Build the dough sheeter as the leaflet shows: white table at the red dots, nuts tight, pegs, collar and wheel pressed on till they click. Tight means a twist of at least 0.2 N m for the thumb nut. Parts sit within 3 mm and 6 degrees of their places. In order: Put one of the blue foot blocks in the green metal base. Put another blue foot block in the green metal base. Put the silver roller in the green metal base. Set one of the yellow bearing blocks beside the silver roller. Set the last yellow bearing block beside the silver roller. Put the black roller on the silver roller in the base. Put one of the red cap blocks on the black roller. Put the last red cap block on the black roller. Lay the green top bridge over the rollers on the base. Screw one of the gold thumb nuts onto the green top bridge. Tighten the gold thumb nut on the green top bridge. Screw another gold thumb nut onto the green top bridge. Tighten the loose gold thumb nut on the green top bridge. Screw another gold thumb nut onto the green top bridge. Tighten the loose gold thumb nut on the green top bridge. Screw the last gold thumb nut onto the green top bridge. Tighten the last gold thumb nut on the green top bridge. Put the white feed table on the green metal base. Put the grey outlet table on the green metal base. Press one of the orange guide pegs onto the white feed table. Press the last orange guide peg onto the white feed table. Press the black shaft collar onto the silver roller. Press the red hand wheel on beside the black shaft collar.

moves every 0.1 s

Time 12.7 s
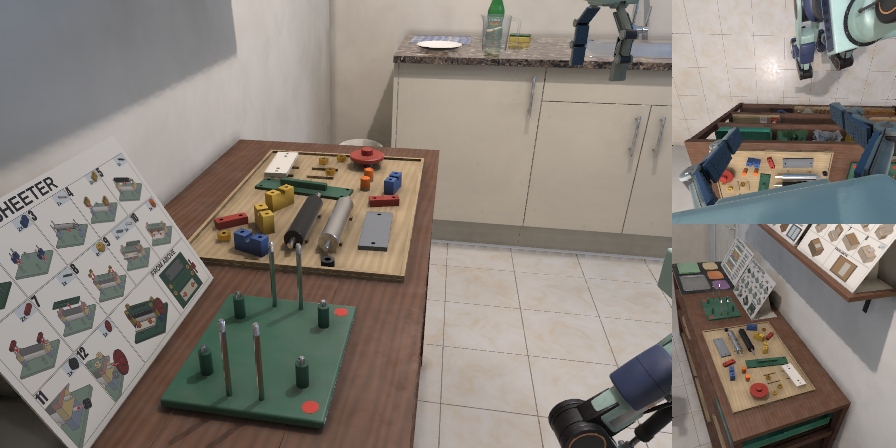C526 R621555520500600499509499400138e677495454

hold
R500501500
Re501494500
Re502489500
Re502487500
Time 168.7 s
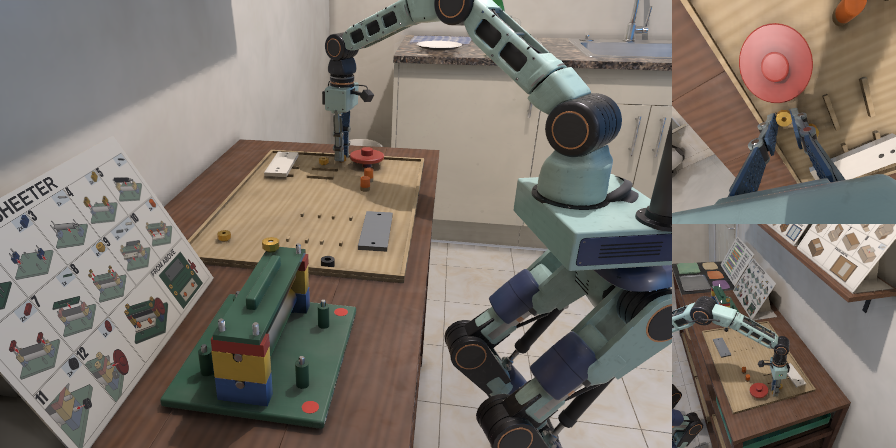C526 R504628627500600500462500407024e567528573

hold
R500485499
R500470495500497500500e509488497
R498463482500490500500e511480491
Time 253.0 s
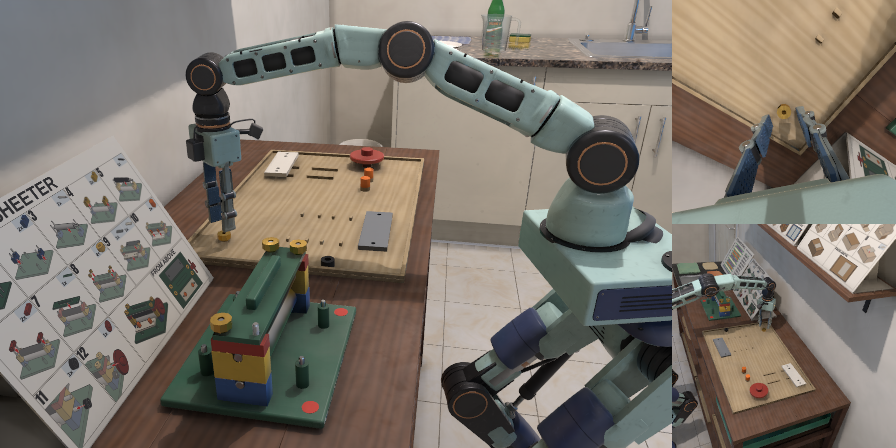C526 R444624510499600500562500422044e531542501

R501522500
R500518500
R500512500
hold
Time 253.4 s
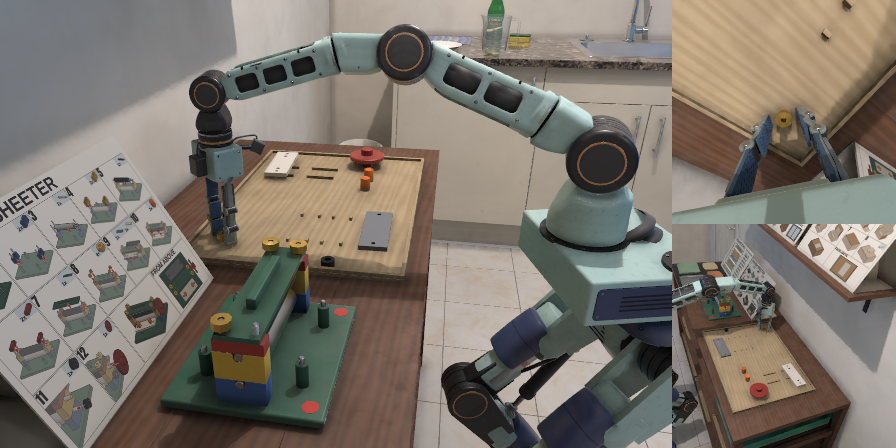C526 R444630510499600500562500422044e530543502

hold
R500500500500500500468
hold
hold
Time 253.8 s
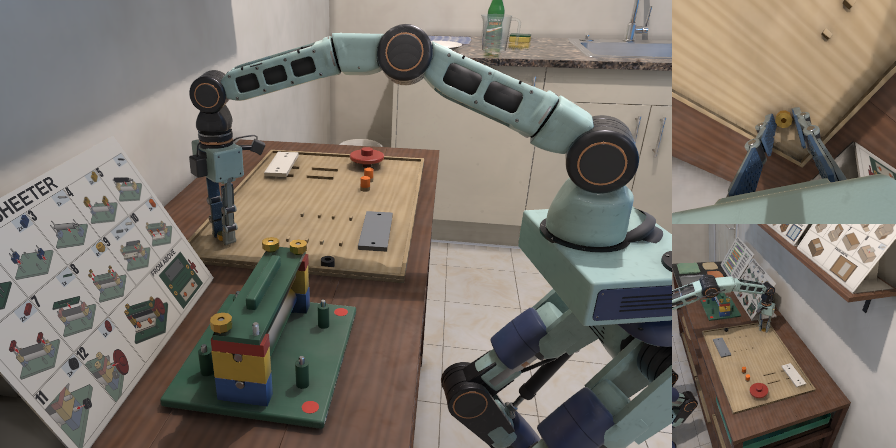C526 R444630510499600500562500422026e530543502

hold
hold
hold
hold
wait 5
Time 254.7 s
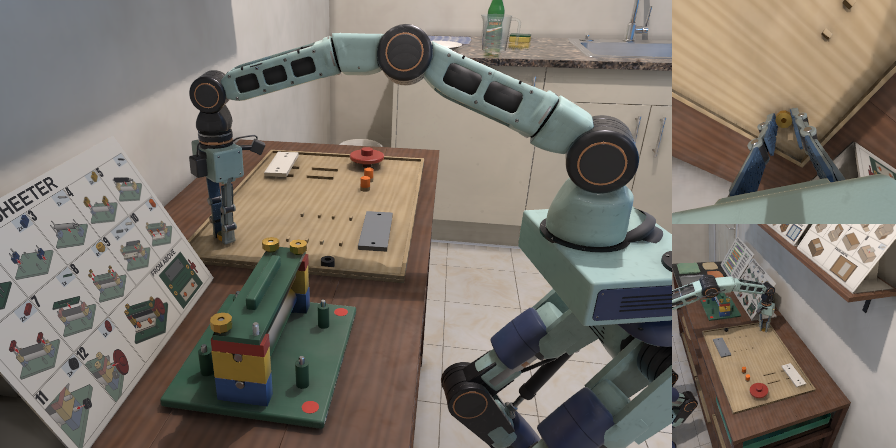C526 R444630510499600500562500422025e530543502

R500485497500498500500
R500472491500495500500
R500470474501485500500
R500479458501474499500
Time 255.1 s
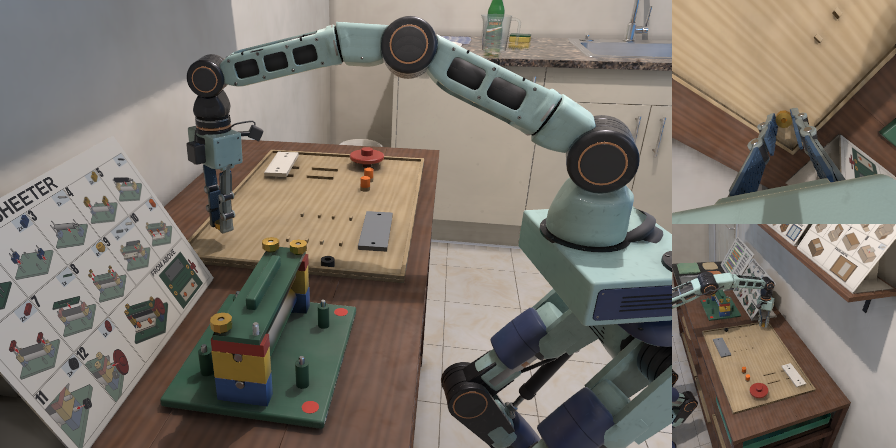C526 R444621505499600500570501429025e532539499

R502483450501469499500
R506484449500468499500e505486487
R511484451499468500500
R514484451499468499500
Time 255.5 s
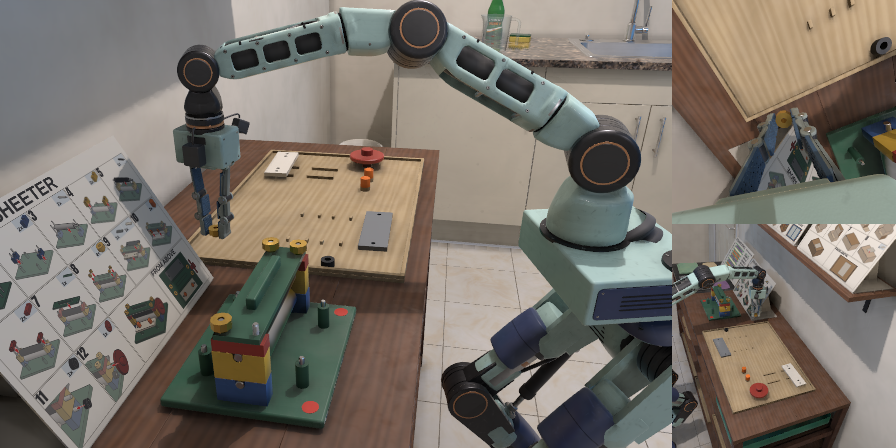C526 R447614483500600500595501470025e534532493

R515484451500469499500
R515485450500469499500
R516485451499468500500
R516484452499468500500
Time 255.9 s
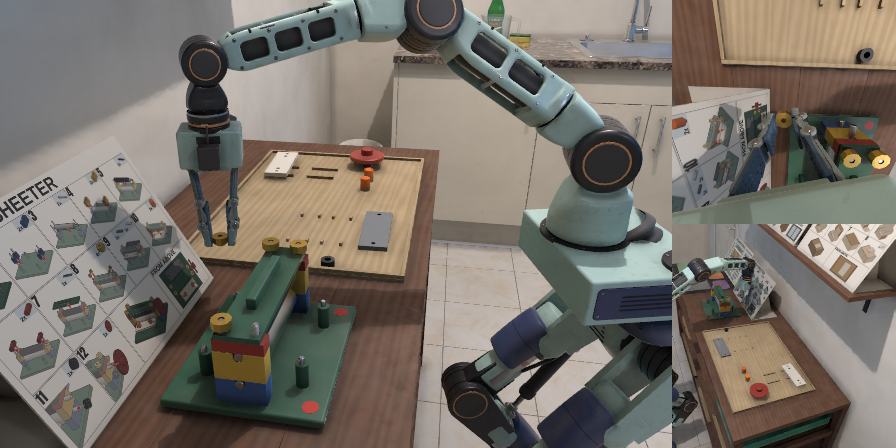C526 R453608462500600500599500517025e537526487

R516484452500469499500
R516485452500469499500
R516485452500469500500
R517484452499469500500
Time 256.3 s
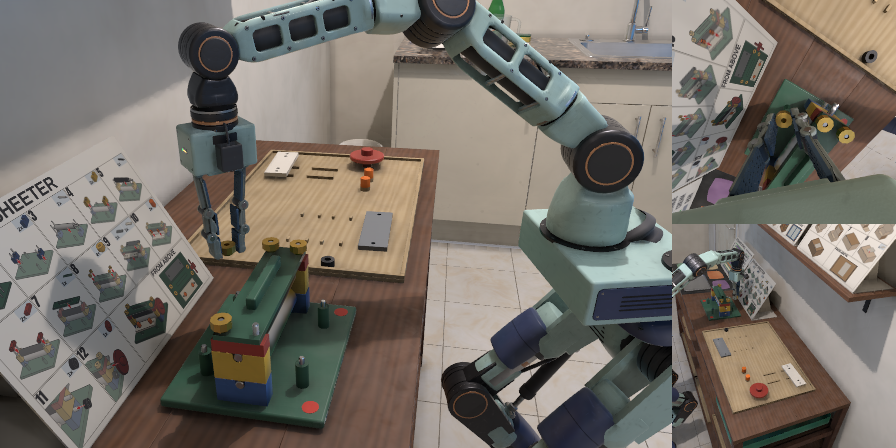C526 R461601441500600500580500560025e539522480

R517485450499469499500
R516485452500469499500
R516485451500468500500
R516484451499468500500
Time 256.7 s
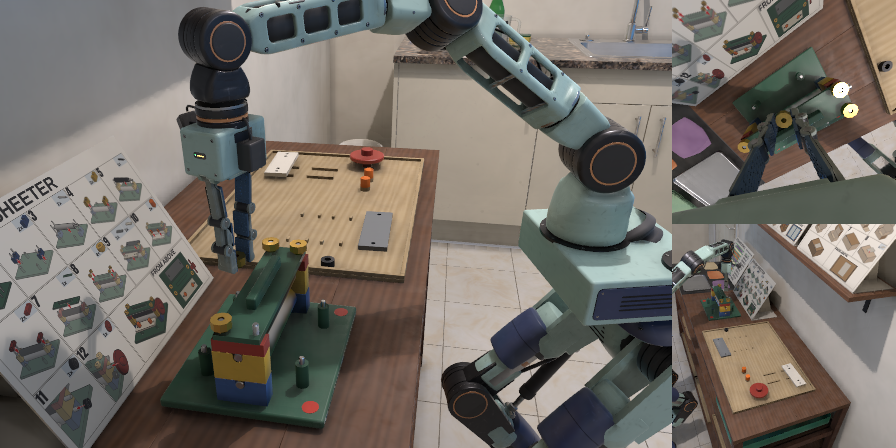C526 R467595423501600500548499587025e539522471

R516485452499469500500e497508477
R516487452499469500500
R515495455500471500500
R513504460500474500500
